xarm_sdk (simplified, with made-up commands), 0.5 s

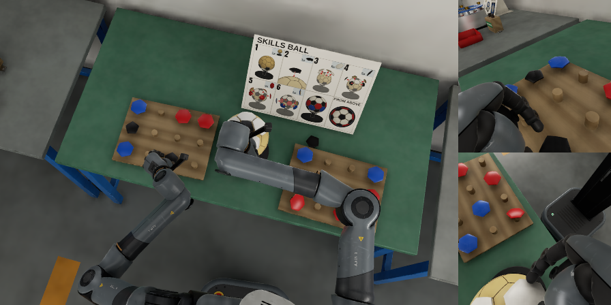R 572 67 1049, 67 1 -75, -71 -30 -64, 20, tips 16 21 123, 26 71 125, 6 44 64, -13 42 57. L 546 347 858, 35 -20 -91, -38 -92 5, 17, tips 17 -23 124, 26 -69 125, 6 -44 75, -13 -40 67. Base. Camera 103 66 2334, 32 5 -95, 14 -99 0
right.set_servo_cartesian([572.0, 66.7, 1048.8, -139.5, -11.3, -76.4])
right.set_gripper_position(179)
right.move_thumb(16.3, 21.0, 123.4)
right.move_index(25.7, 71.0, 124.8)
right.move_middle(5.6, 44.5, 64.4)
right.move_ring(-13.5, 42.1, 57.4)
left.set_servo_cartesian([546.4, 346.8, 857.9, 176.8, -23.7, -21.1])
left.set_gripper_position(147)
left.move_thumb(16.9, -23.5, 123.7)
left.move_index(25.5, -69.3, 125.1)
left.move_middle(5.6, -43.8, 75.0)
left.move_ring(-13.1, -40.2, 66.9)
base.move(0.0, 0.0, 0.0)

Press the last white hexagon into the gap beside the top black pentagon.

right.set_servo_cartesian([577.4, 65.7, 1043.7, -139.3, -11.4, -75.8])
right.set_gripper_position(43)
right.move_thumb(17.3, 26.5, 122.4)
right.move_index(25.7, 65.4, 123.8)
right.move_middle(5.6, 44.5, 64.5)
right.move_ring(-13.6, 42.1, 57.5)
left.set_servo_cartesian([548.7, 346.3, 854.7, 176.9, -23.8, -21.2])
left.move_index(25.5, -70.1, 124.9)
left.move_middle(5.6, -43.9, 75.1)
left.move_ring(-13.1, -40.2, 67.1)
